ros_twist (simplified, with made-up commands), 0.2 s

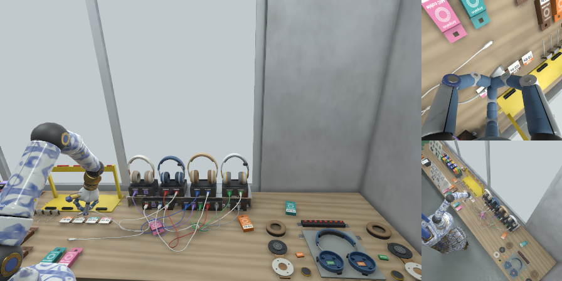R 552 144 135, -1 41 -91, 85 48 21, 1, tips 0 -10 132, 5 3 131, -8 5 132. Base. Camera -289 -551 784, 94 8 -33, 7 -100 -4

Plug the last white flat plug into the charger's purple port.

twist: {linear: {x: 0.007, y: -0.194, z: 0.144}, angular: {x: -0.14, y: 0.03, z: -1.21}}
gripper: {position: 0.000}
thumb: {thumb_x: 0.000, thumb_y: 0.006, thumb_z: -0.005}
index: {index_x: -0.007, index_y: -0.002, index_z: -0.007}
middle: {middle_x: 0.006, middle_y: 0.000, middle_z: -0.005}
cmd_vel: {linear: {x: 0.000, y: 0.000}, angular: {z: 0.00}}
